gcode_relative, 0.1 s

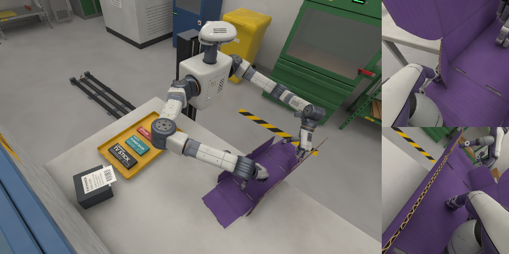R 600 -278 894, 20 0 -98, 13 99 3, 96, tips 15 -13 123, 23 106 124, 6 105 125, -10 40 66, -21 39 60. L 639 -16 907, -27 -30 -91, -80 59 4, 96, tips 15 12 123, 23 -107 124, 6 -107 125, -10 -40 66, -22 -39 60. Base. Camera 645 -782 1663, -44 50 -74, 69 72 8

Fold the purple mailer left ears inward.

T1 M100 (thumb) -0.6 1.1 0.1
T2 G91 G1 X-6.3 Y-9.5 Z0.6
